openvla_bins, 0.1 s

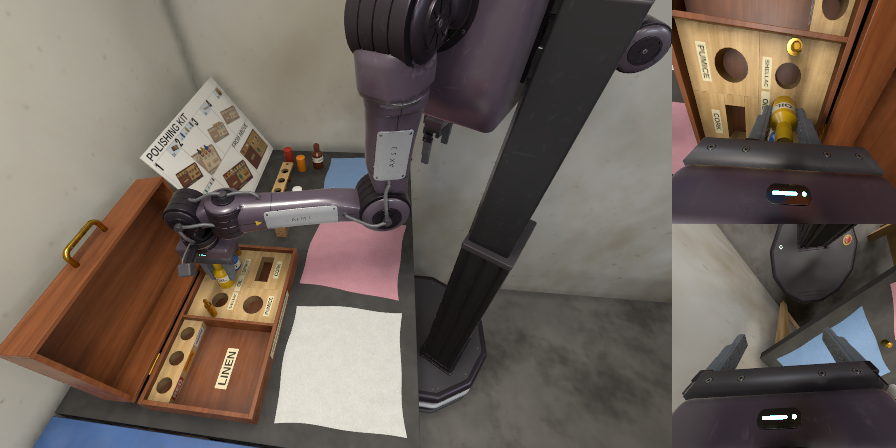R 292 -220 958, 5 67 74, -63 60 -50, 110. L -262 116 753, 5 67 74, -99 -3 10, 34. Base. Camera 1508, -5 -67 -74

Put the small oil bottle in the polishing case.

128 128 128 128 128 128 255 128 129 129 128 128 128 1 128 128 128
